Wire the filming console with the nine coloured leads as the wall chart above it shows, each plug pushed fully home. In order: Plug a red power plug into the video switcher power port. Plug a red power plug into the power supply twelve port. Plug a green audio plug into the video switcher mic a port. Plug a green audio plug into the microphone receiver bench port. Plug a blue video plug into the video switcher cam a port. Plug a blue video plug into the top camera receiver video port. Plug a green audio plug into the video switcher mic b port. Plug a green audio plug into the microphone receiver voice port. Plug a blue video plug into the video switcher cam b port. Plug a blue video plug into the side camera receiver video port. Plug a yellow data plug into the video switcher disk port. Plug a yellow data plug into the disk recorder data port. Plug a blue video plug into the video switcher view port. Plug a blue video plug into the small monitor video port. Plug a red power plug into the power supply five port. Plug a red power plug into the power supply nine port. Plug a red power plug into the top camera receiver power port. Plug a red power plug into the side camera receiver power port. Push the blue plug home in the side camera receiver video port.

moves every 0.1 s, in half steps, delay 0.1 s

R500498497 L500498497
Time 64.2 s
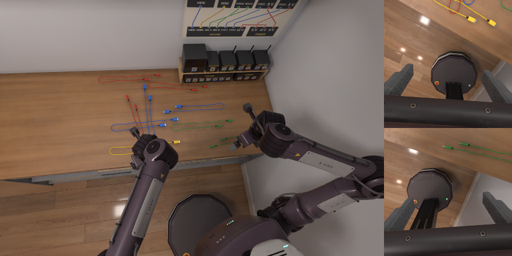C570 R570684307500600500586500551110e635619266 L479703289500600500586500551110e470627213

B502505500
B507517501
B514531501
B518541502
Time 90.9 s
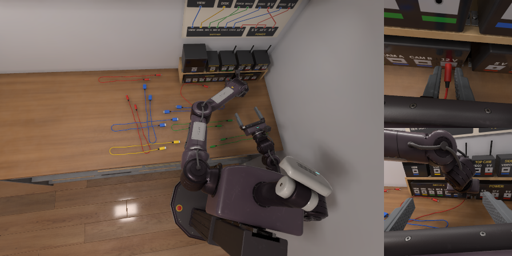C570 R597737365464509593593500536110e648754232 L589773433491571570599501512021e530706344

L504458456501510502500
L500462454500522500500
L495470455499532498540e428482506
L485482456499536498540e420476502
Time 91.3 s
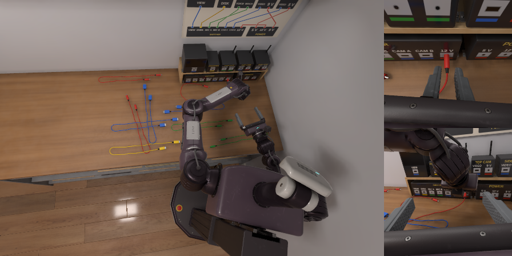C570 R597737365464509593593500536110e648754232 L590765424502571571600501496021e516703345

L476490457500536500540e417482495
L467496462500536500540
L461500470500536500540
L459500477500536500540
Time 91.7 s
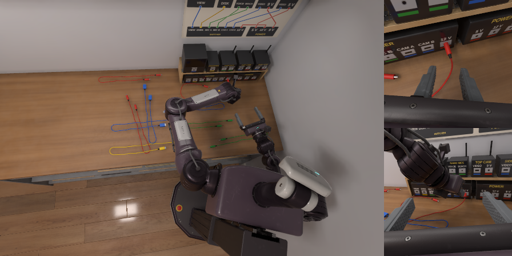C570 R597737365464509593593500536110e648754232 L583764416521571568595501469052e497699342

L457498481497538500530
L455498485497538500500
L453500486500536500500
L453498489502536499500e450482473
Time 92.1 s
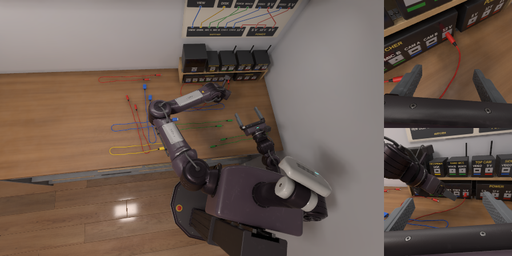C570 R597737365464509593593500536110e648754232 L573764412539571559583501444082e481696336

L455498492500536500500
L455498498500536500500
L454500500499536498500
L455498508499536498500
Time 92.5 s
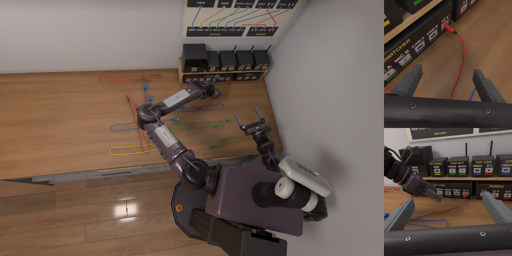C570 R597737365464509593593500536110e648754232 L563764412554571546564500423082e473693330

L458498515500536500500
L465502523500536500500
L471506525500534500500
L483516521500532500500
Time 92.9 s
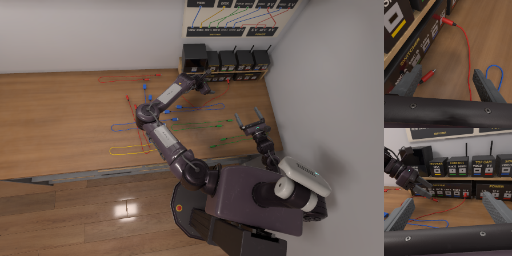C570 R597737365464509593593500536110e648754232 L554765417564571529541500409082e475692332

L494524515500528500500
L502528506500518500500
L508526501500510500500
L506516498
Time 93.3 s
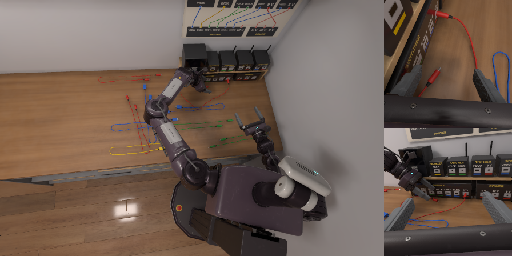C570 R597737365464509593593500536110e648754232 L554771419568571519527500404082e482694337

L503504498
hold
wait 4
L503498498
hold
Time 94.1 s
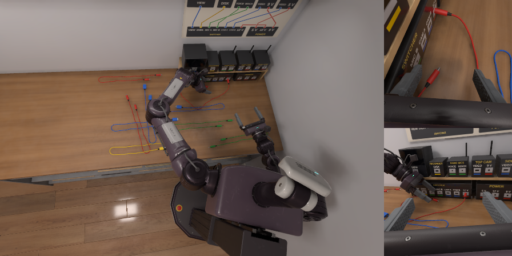C570 R597737365464509593593500536110e648754232 L554772419568571519526500404082e483694337

hold
hold
L504516499
L506534501
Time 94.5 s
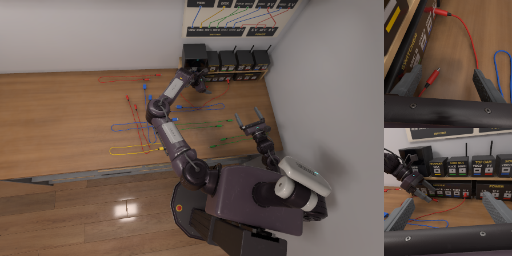C570 R597737365464509593593500536110e648754232 L555773419568571519527500404082e484695338

R502500499 L506540501
L503532500
L502520499
L502512496
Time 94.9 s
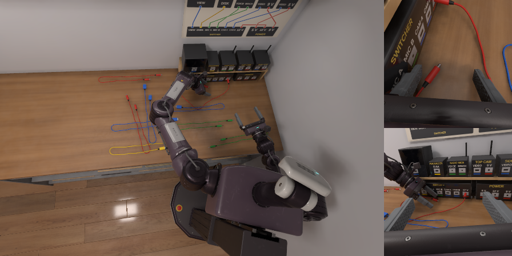C570 R597737365464509593593500536110e648754232 L556781420568571518526500404082e487699338

hold
hold
L502496499501500502460
L502498499501500502460
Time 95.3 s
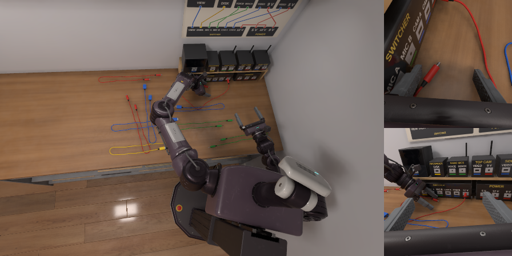C570 R597737365464509593593500536110e648754232 L556781420568571519526500404082e487699338

L500498497500500500460
hold
hold
L500498497500500500460
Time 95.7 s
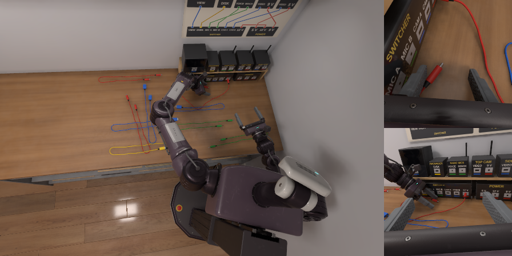C570 R597737365464509593593500536110e648754232 L556781420568571519526500404052e487699338

L500498497500500500460
L500500497500500500460
L500500497500500500460
L502500496500500500465
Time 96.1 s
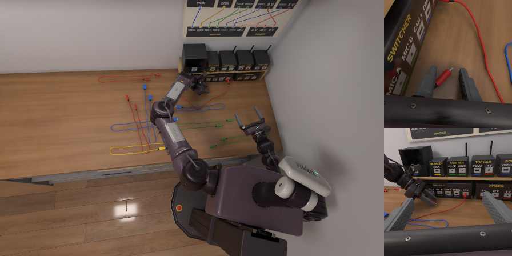C570 R597737365464509593593500536110e648754232 L555781420568571519526500404022e487699338

hold
hold
hold
hold
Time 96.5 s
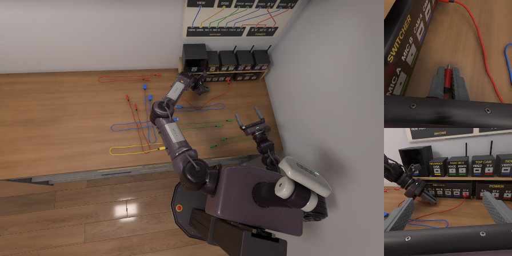C570 R597737365464509593593500536110e648754232 L556781420568570519526500404011e487699338

hold
hold
L500502497498500501510
hold
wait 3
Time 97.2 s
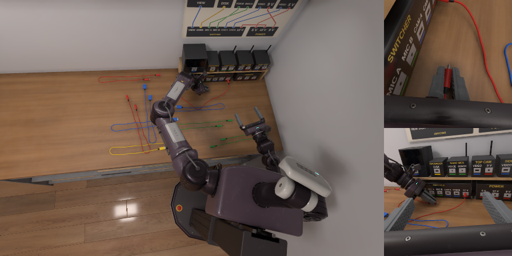C570 R597737365464509593593500536110e648754232 L555782420568571518526500404021e487699339

hold
hold
hold
hold
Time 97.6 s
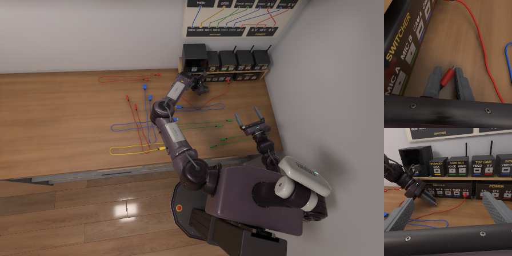C570 R597737365464509593593500536110e648754232 L556782420568571518526500404021e487699339

hold
L498498497
L491500495
L491502495500500500479
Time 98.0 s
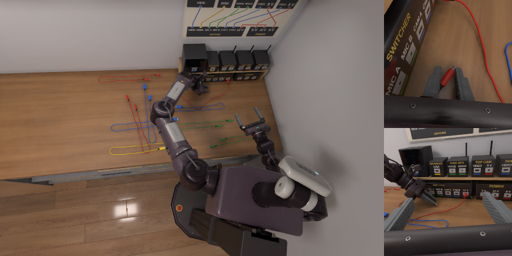C570 R597737365464509593593500536110e648754232 L555782420568571519526500404021e487699338

hold
L499502496
hold
hold
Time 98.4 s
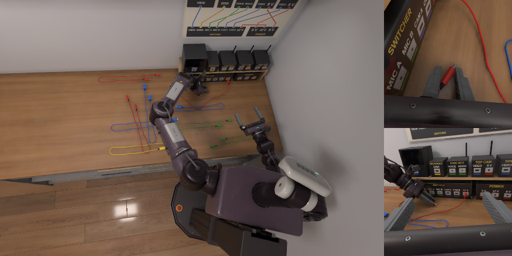C570 R597737365464509593593500536110e648754232 L554782419568571519526500404018e486699338

hold
hold
hold
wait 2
L500480497500498500500
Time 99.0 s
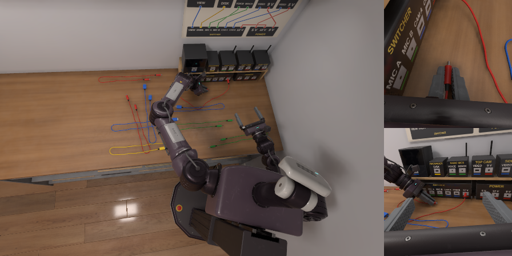C570 R597737365464509593593500536110e648754232 L554782419568571519526500404011e486699338

L501462494501494502500e482478499
L502452496501484502500
L504456492500474500500
L508458484500468500500
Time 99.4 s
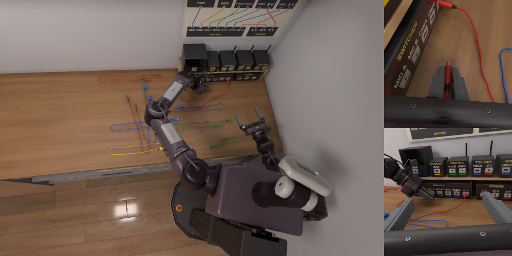C570 R597737365464509593593500536110e648754232 L554774419565571527538500407011e479695335

L512460473500466500500
L515462468500466500500
L517466464500464500500
L519472459500464500500
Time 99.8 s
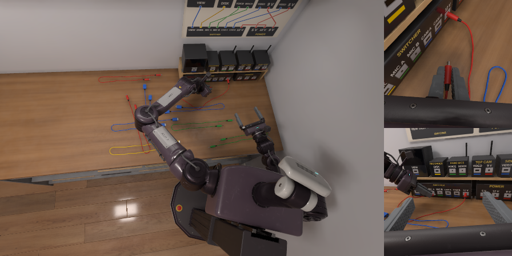C570 R597737365464509593593500536110e648754232 L557766412555571543561500421011e470694328

L518476458500464500500
L515476458500464500500
L516476456500466500500
L516478459500466500500e509496508
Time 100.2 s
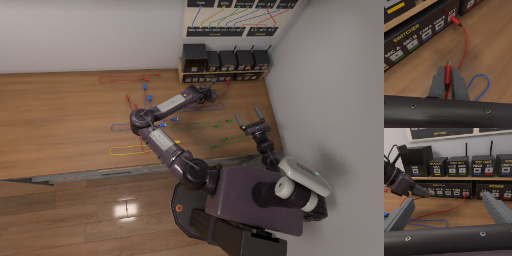C570 R597737365464509593593500536110e648754232 L560761403542571556580500440011e468694326

L516480462501468502500e515494516
L512482467501474502500
L509488475500480500500
L504492486
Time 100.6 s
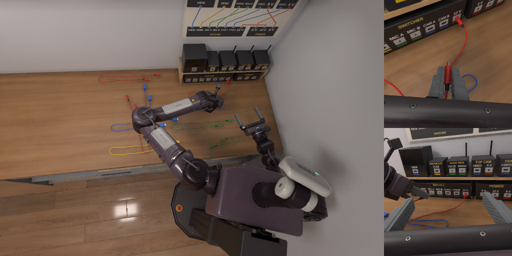C570 R597737365464509593593500536110e648754232 L563757396530571564591500458011e470693328

hold
hold
L502498499
B500500499
B500500491
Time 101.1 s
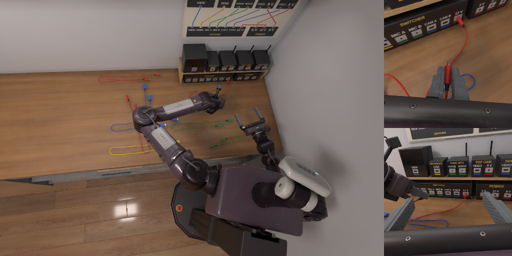C570 R597737365464509593593500536110e648754232 L563757396529571564591500459011e471693329

B500500475
B500499458
L503498498501498502500 B500499445
B500499438
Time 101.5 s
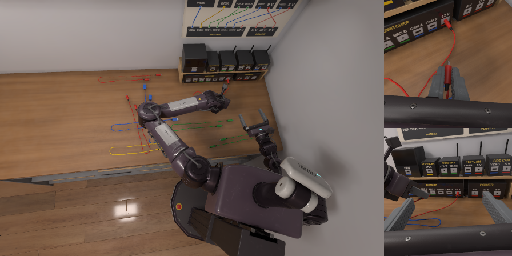C570 R608737362473509596596500527110e647754223 L577757396535571561587500451011e482693340

B500499435
B500499437
B500499446
B500499459
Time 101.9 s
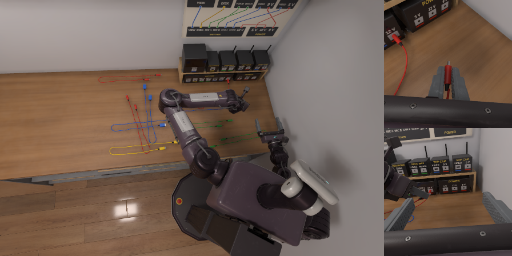C570 R631737353492509599600500508110e642754209 L607757392545571554576501435011e502693355

B500499475
B500500490
hold
hold
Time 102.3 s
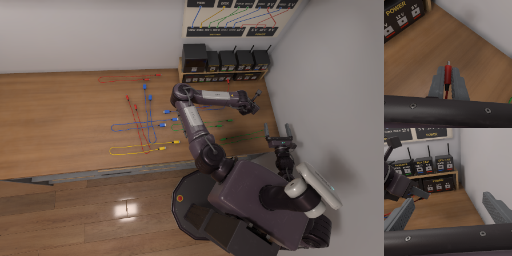C570 R639737348498509600600500502110e641754206 L617757389549571551572501430011e507693358

hold
hold
L501482507505494496500
L501470520508486491500
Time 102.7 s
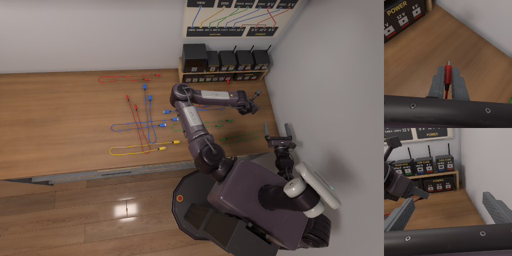C570 R638737349498509600600500502110e641754206 L617757389549570552572501431011e507693358

L506482531510478490500
L511502540514474489500
L513512546515470490500
L513514548514468492500
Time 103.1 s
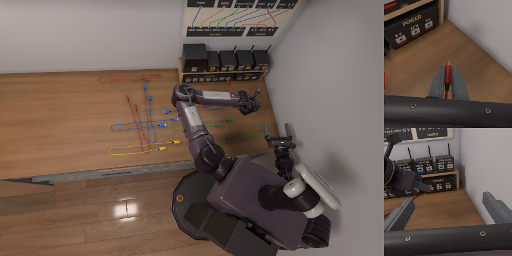C570 R638737349498509600600500502110e641754206 L618755397544562565583500445011e512696359

L513516548512466493500
L513518551509464495500e567526508
L513520551503462500500
L511522550497464502500
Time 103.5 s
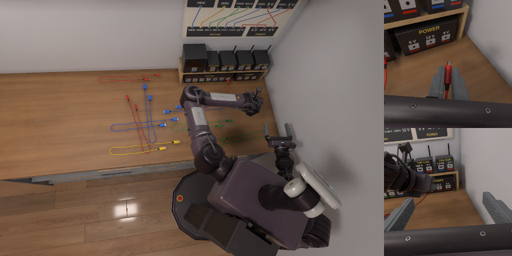C570 R638737349498509600600500502110e640755206 L621758409526555579595500468011e525703360

L509526544491464502500
L504526540486466501500
L503528536483468501500
L502532534483470501500
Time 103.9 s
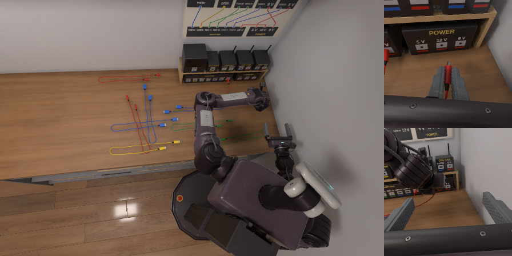C570 R638737349498509600600500502110e640755206 L623765420504562579600500495011e541712357

L499536534483474501500
L499538537486482498500
L500530538493490498500
L497518535
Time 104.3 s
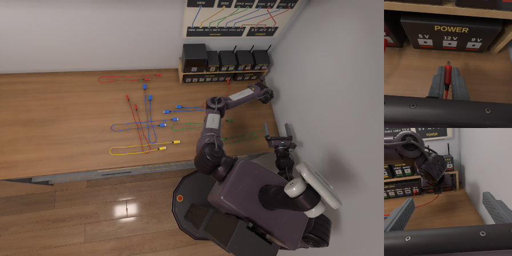C570 R638737349498509600600500502110e640755206 L623773428491570570599500512011e553713355

L497506528
L497498518
L498496507
hold
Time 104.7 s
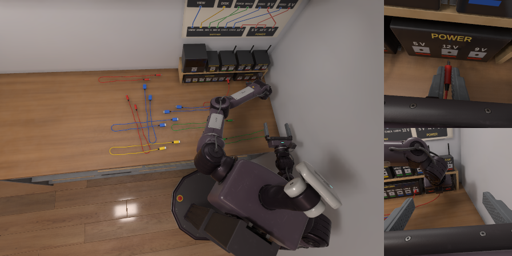C570 R638737349498509600600500502110e640755206 L622775434491571570599500513011e554712355

hold
hold
L499500508
L497502518
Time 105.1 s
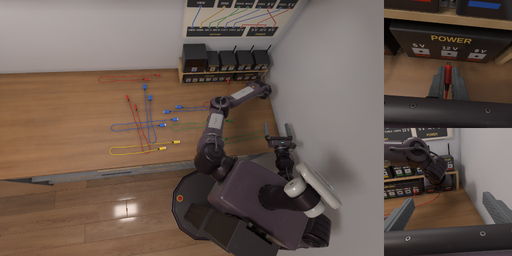C570 R638737349498509600600500502110e640755206 L622775435491570570599500513011e555712355

L498500517
L497498512
L497496512e514488499
L496498514
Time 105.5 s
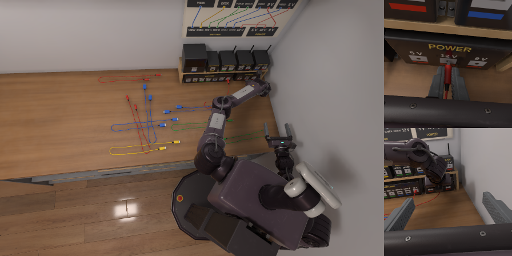C570 R638736349498509600600500502110e640754206 L622776438491571570599500513011e557710354

L497500522
L496500527
L496500527
L497500515
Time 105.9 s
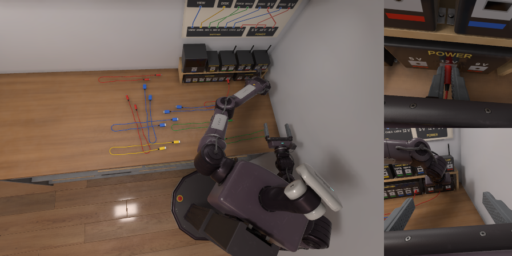C570 R638736348498509600600500502110e641754206 L622776440490571569599501513011e560709354

L498498504
L499498496
hold
L499496496
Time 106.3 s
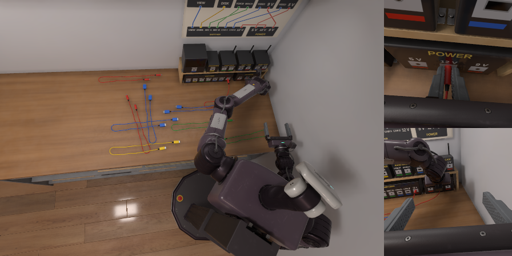C570 R638737349498509600600500502110e641754206 L622776440491571570599500513011e558710354

hold
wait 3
L499496496500500500510
hold
hold
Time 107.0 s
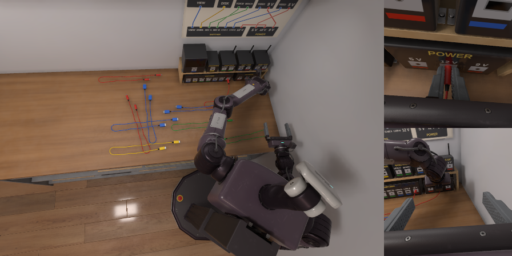C570 R638737349498509600600500502110e640754206 L622776440491571570599500513011e558710354

hold
hold
hold
L499494493
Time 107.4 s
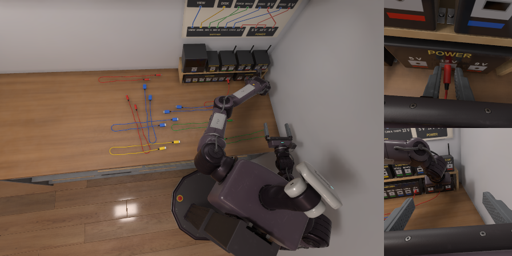C570 R638737349498509600600500502110e640754206 L622775440491571570599500513021e558710354

L499480483
L499468470502502499500
L503460459502506499500
L505462452500514500500
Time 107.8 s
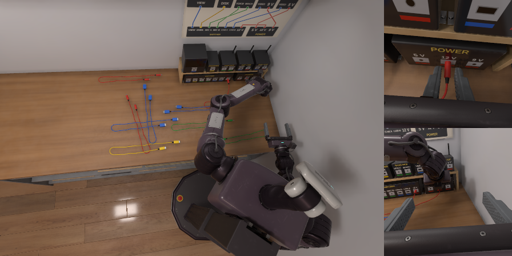C570 R638737349498509600600500502110e640754206 L622770434493570571599499511021e552710356

L507466451498524501500e459496512
L509472450500532500500
L509476447500534500500
L506482444498534501500
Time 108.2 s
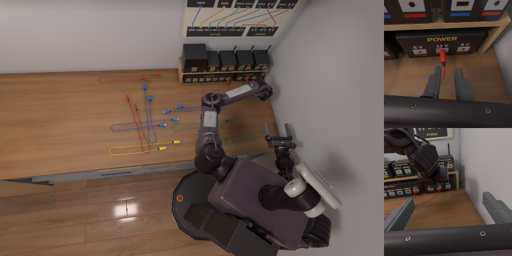C570 R638737349498509600600500502110e641755206 L625763423508570571599499489021e541710358

L508484443498534501500
L508486443500534500500
L507486441500534500500
L507486441500534500500e458486502
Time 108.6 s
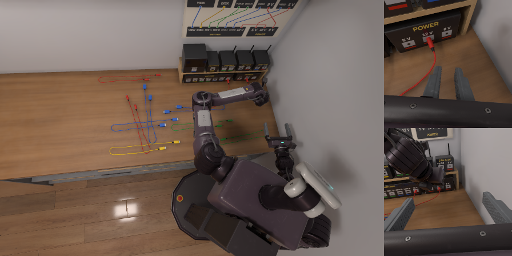C570 R638737349498509600600500502110e641755206 L626760411526570566593500464021e530709359

L507488441500534500500e463484501
L505488442500532500500
L505490442500530500500
L506490449500528500500
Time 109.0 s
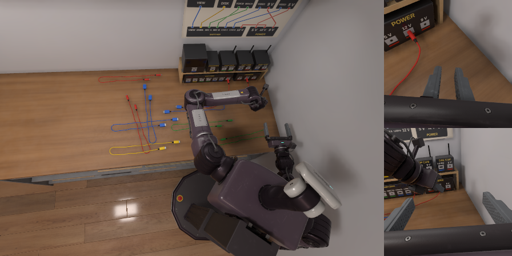C570 R638737349498509600600500502110e641755206 L628758398541570558581500442021e521706359

L505490461500522500500
L503494475500514500500
L501496489
hold
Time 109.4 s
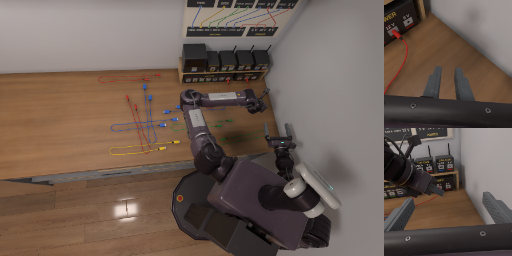C570 R638737349498509600600500502110e641755206 L628757393548570553574500433021e518705358

hold
hold
hold
L500498500
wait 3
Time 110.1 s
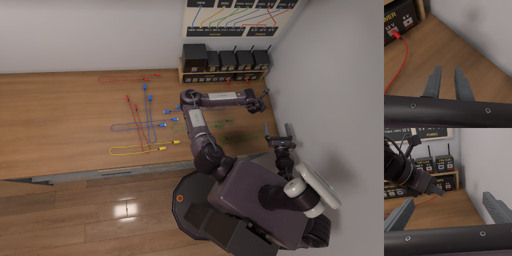C570 R638737349498509600600500502110e641755206 L629757393548570553574500433021e518705358

B498503505
B491512519
B482524536
B476532548
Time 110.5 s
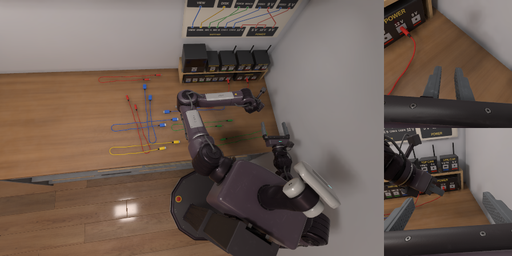C570 R628737352492509599600501508110e636755209 L615757395544571556578501437021e505705355

L486496498499500498500 B475533550
L496498498 B480527541
B489515524
hold
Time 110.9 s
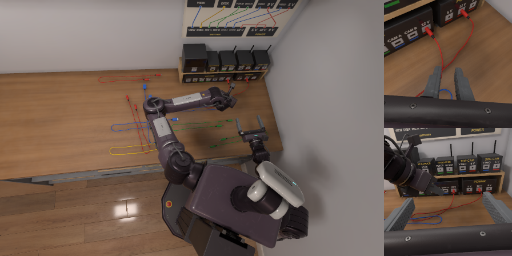C570 R596736356481509598598499519110e625755216 L578756398538570560585499447021e478705344

hold
hold
hold
hold
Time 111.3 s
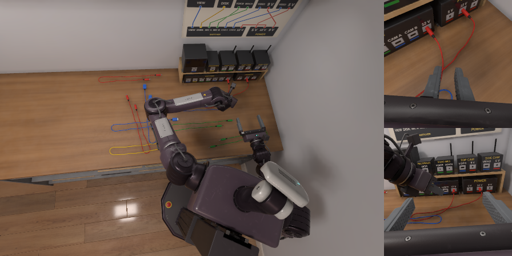C570 R599737356481509598598500519110e626755216 L582757398537571560585500447021e479705345

hold
hold
hold
hold
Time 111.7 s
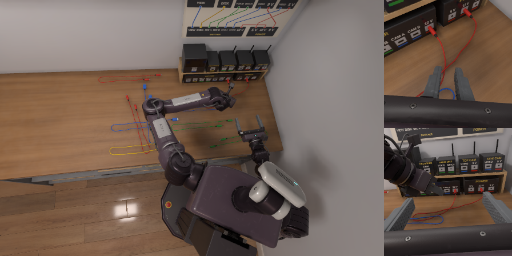C570 R598737356481509598598500519110e626755216 L581757398537571560585500447021e478705345

hold
L502484486500508500500
L506474475500516500500
L508486465500524500500
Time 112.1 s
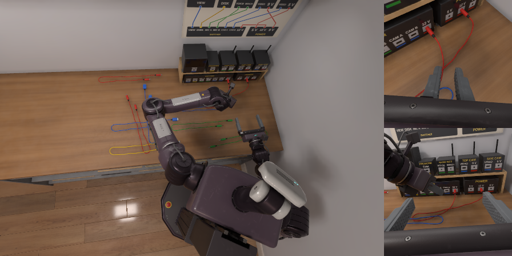C570 R598737356481509598598500519110e626755216 L582754396541571558582500442021e477704344

L509508457500530500500
L508518453500534500500
L510516451500534500500
L510516451500534500500
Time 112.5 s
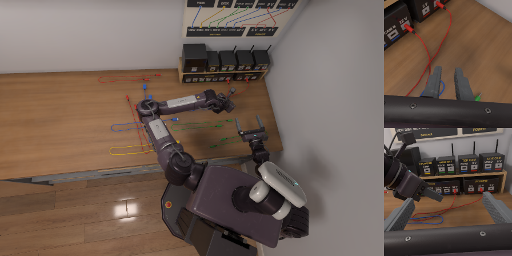C570 R598737356481509598598500520110e626755216 L584757386554571546565500424021e471704341

L511518450500536500500
L510520451500536500500
L510522451500536500500
L510524454500536500500e496498498
